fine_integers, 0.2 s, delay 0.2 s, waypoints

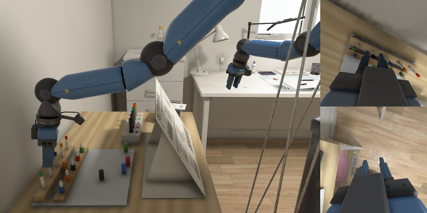R 657 81 952, 30 9 -95, 43 -90 5, 34. L 26 801 893, -4 13 -99, 96 27 0, 28. Base. Camera -696 461 1345, 94 0 -35, 0 -100 1
65681,8109,95238,-29974,-6961,-5000,3432,2632,80141,89314,-18302,-24133,-1249,2824,0,0,0

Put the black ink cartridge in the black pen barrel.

65631,8058,95213,-29974,-6960,-5000,3432,2621,80100,89263,-18195,-24203,-1257,24,19,26,-6
